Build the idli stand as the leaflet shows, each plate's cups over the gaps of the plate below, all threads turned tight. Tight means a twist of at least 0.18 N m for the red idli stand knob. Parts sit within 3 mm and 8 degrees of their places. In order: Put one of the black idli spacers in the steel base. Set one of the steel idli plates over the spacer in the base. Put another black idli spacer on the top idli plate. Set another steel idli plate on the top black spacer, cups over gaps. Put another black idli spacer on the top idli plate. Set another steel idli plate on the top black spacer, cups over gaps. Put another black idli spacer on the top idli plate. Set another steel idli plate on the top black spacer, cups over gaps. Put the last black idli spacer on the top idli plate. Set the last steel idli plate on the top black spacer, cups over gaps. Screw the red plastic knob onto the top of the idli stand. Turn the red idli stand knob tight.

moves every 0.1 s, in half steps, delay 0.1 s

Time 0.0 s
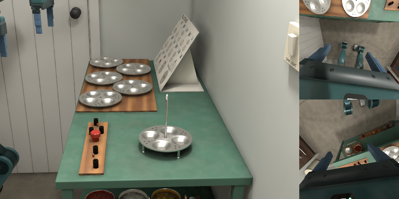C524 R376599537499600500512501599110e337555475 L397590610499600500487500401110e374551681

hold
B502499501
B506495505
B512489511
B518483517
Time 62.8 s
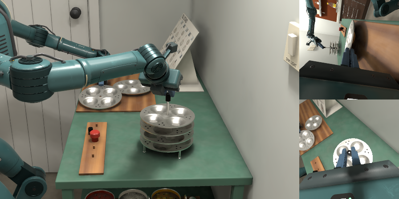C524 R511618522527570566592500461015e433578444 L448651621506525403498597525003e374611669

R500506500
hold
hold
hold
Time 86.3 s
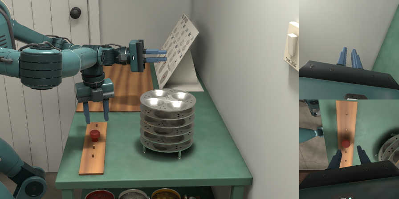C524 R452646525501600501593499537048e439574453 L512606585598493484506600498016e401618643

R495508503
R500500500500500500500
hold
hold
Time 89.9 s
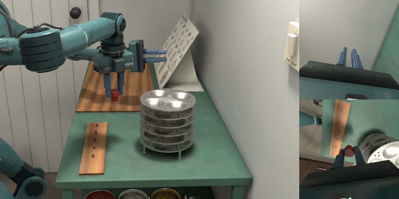C524 R476612520500600501582500557030e438562454 L512606584598493484506600498016e401618643

R604432482500474500500
R611456478499472498500
R615480476499472498500
R611506476499476498500
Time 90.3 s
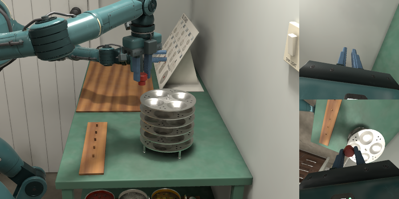C524 R499604516499600501570500572030e443560465 L512606584598494484506600498016e401618643

R599524480499478498500
R573530485498482496500
R547526491498488496500
R524516495
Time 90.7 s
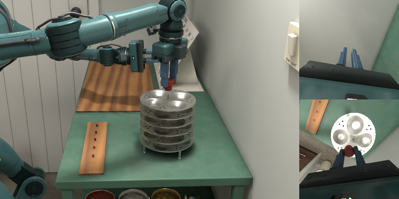C524 R512608513500600501562499579030e447563476 L512606584598494484506600498016e401618643

hold
hold
hold
R494508516
R489512532
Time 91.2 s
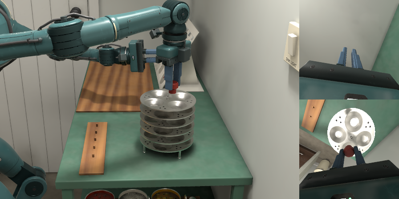C524 R513609514501600501561499579030e447563477 L512606584598493484506600498016e401618643

R487514537
R491510527
R493510514
R498508505
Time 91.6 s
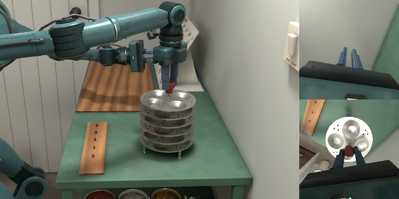C524 R511612520501600500561499579030e448564478 L512606584598494484506600498016e401618643

R501508502
R500506500
R500508500
R500508500
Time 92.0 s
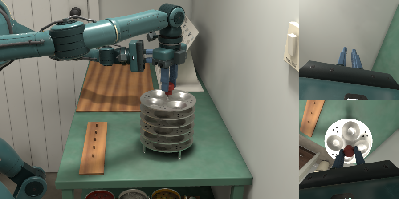C524 R511613520500600501561499579030e448565478 L512606584598494484506600498016e401618643

R500512500
R500512500
hold
R502502499
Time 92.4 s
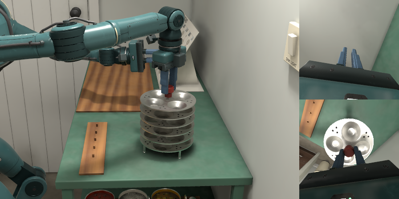C524 R511616520500600501561499579030e448566478 L512606584598494484506600498016e401618643

hold
R500500500
hold
hold
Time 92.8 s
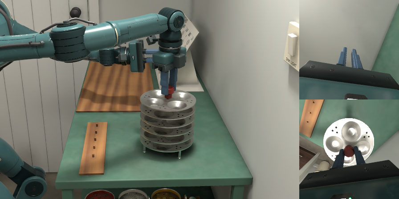C524 R511616520500600501561499579030e448566478 L512606584598494484506600498016e401618643

R500502500
R500506500498508501500
R500506500498548501500e500494504
R500504500501590502500
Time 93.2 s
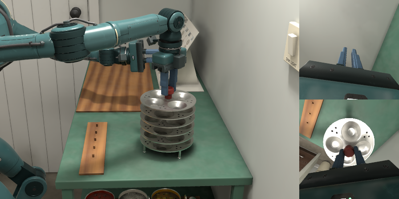C524 R510616520500600500577500564030e448566478 L512606584598493484506600498016e401618643

R502504499501614502500
R502504499501620502500
R502504499501622502500
R500504500501620502500
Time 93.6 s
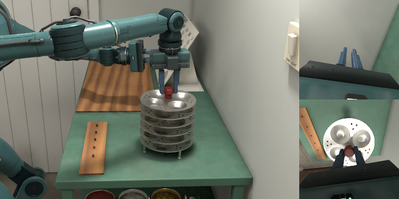C524 R511616520500600500599500484030e448565478 L512606584598493484506600498016e401618643

R500504500501620502500
R500504500501620502500
R502504499501620502500e500494504
R502504499503620501500
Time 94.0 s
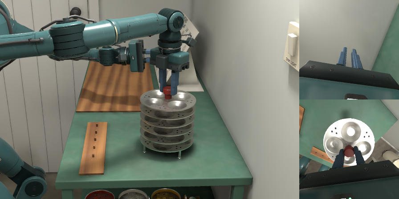C524 R510616520500600499553499415030e448564479 L512606584598493484506600498016e401618643

R502504499503620501500
R502504499501620502500
R502504499501620502500
R500504500503620501500
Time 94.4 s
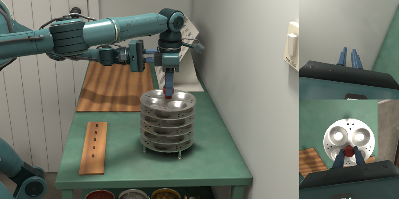C524 R510616520500600499470499404030e448563479 L512606584598493484506600498016e401618643

R500504500503620501500
R502504499503620501500e502490504
R502504499501620502500
R502504499500620500500
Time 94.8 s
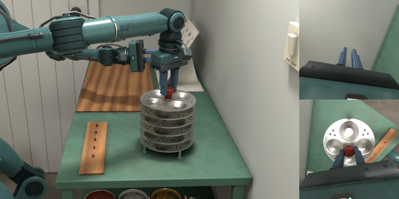C524 R510616520500600500409499460030e447562480 L512606584598493484506600498016e401618643

R502504499500620500500
R500504500501622502500
R500504500501620502500
R500504500503612501500
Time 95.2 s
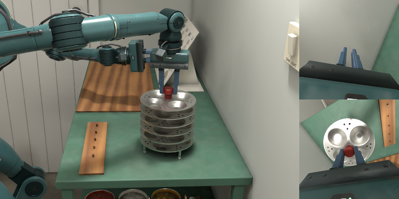C524 R510616520500600500406500533030e447560480 L512606584598493484506600498016e401618643

R500504500503572501500
R500504500501530502510
R500504500501506502509
hold
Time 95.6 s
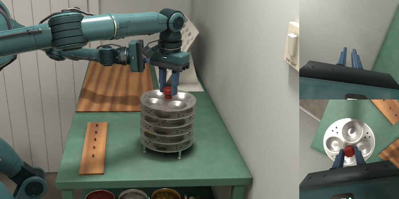C524 R510617520500600500422500562039e447560480 L512606584598494484506600498016e401618643

hold
R500498500500490500500
R500498500500452500500
R501500502499410498500
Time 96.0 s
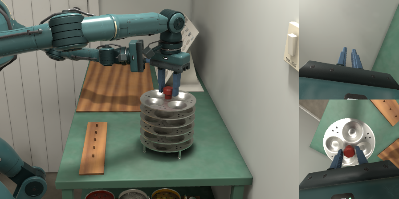C524 R510617520499600500414500551039e447561480 L512606584598493484506600498016e401618643

R500500500499388498500
R500500500500382500500
R500500500500382500500
R500502500499382498500
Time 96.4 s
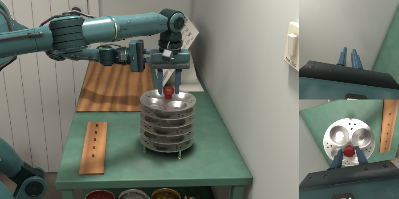C524 R511617520499600500404500472039e447562479 L512606584598493484506600498016e401618643

R499500498499382498500
R500500500500380500500
R502500499500382500500
R500502500499382498500e499498498
